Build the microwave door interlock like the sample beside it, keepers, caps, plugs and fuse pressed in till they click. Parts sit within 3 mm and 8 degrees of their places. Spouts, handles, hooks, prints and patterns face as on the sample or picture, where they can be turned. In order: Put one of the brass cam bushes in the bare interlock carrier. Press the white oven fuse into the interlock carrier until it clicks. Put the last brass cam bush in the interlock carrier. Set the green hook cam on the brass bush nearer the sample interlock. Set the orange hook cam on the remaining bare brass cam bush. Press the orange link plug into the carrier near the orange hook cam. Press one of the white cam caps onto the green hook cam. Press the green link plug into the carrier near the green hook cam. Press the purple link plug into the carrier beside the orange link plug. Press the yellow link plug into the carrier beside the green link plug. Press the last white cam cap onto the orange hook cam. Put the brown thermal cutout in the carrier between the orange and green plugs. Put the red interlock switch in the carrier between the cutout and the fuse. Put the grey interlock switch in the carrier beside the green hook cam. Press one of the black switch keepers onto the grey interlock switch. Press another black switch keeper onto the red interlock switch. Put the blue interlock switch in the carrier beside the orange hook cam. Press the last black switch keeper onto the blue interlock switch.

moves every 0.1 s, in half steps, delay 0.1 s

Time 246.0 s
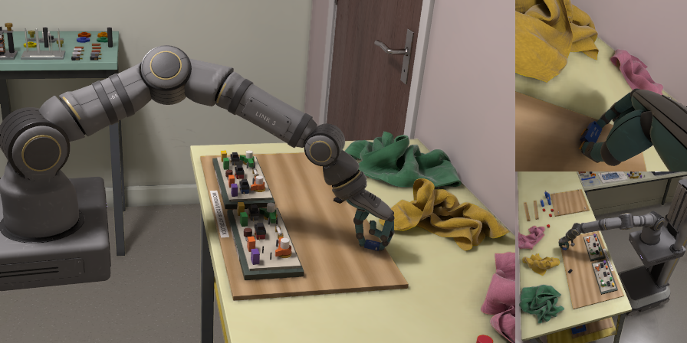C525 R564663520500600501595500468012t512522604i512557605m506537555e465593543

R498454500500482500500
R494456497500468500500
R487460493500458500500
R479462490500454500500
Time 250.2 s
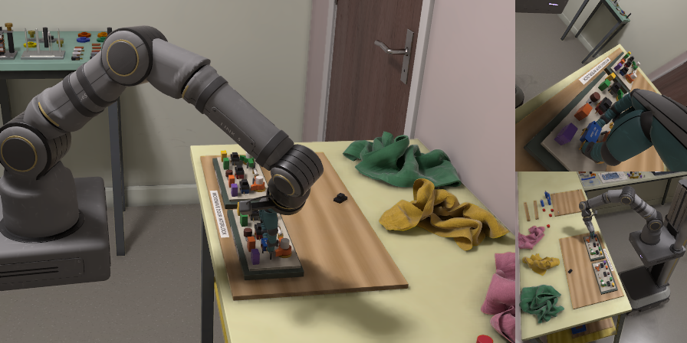C525 R514655504500600500480500598013t512522604i513557605m506538553e458574507

R502506500
R500506500
R500508500
R500508500
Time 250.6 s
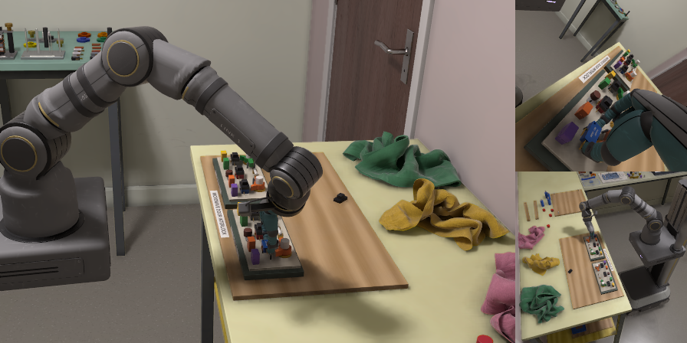C525 R514657504500600500482500598013t512522604i513557605m506538553e458574507

hold
hold
R500500500
hold
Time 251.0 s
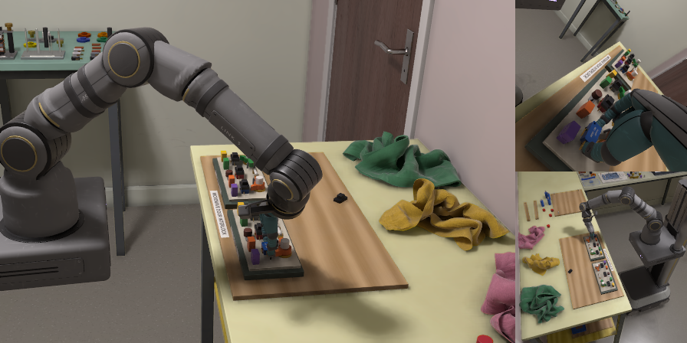C525 R514657504500600500482500598013t512522604i513557605m506538553e458575506

hold
R500504500
R500506500
R500510500
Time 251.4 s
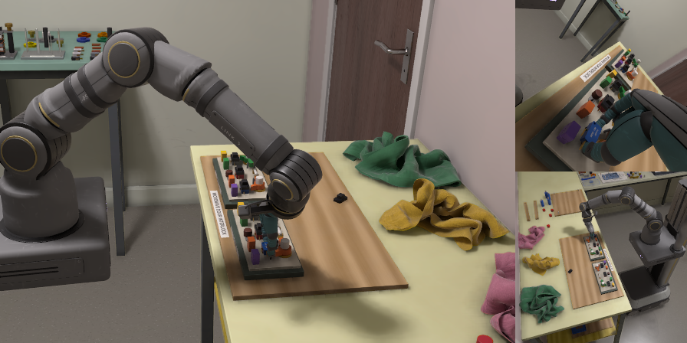C525 R514658504500600500482500598013t512522604i513557605m506538553e459575506

R500510500
R500510500
R500510500
hold
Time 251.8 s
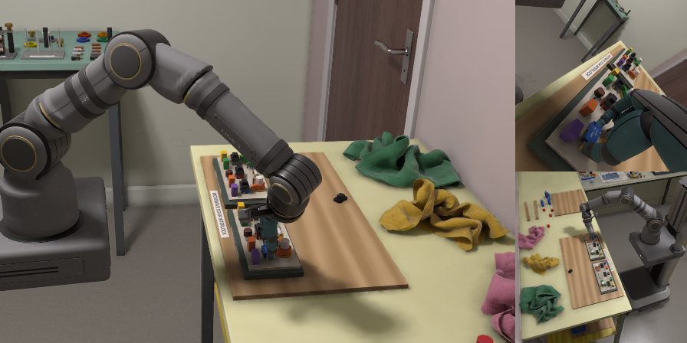C525 R514660504500600500482500598013t512522604i513557605m506538553e459576506

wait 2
Rt500508498i501491498
Rt500503500i500497500
Rt500499500i500501500
Rt500499500i500501500
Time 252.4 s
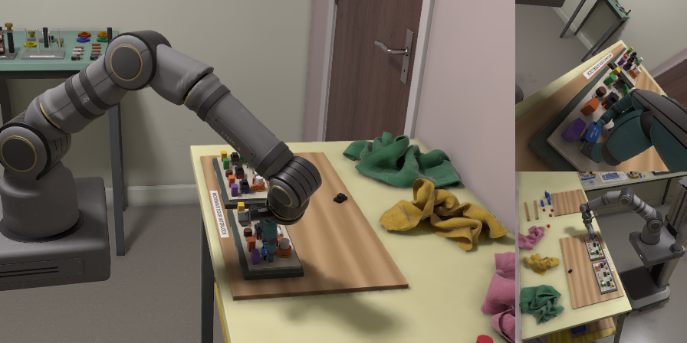C525 R514660504500600500482500598014t512521605i512558605m506538553e459576506

Rt500498500i500502500
Rt500498500i500502500
Rt500497500i500503500
hold
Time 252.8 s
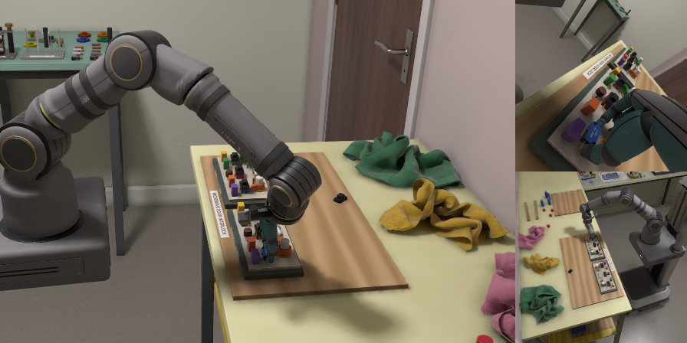C525 R514660504500600500482500598018t512518605i512561605m506538553e459576506

hold
Rt501498500
hold
hold
R500496500t500501500
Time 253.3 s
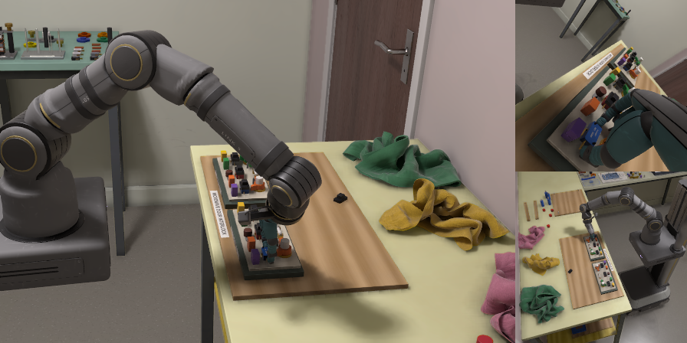C525 R514660504500600500482500598020t513516604i512562605m506538553e459576506

R500476500t500501500i501501500
R502454504500502500500i501500500m500499502e489484511
R517438526500512500500m500499505
R535438553500522500500t500499500m500499506
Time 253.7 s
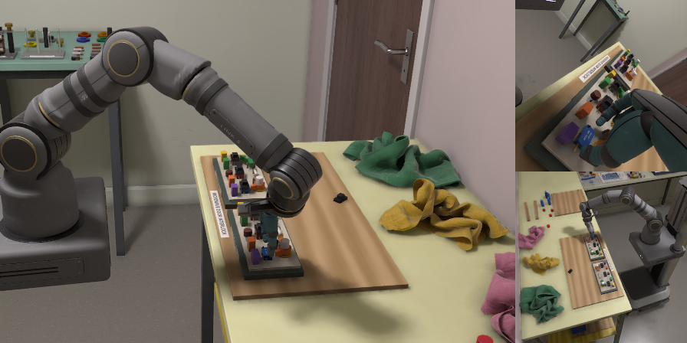C525 R515654505500600500484500599019t513517604i513562605m506537555e457573508

R555454583500532502500i499500500m500500506
R566472600500536502500
R571490609500538500500m499500503
R572496613500538498500
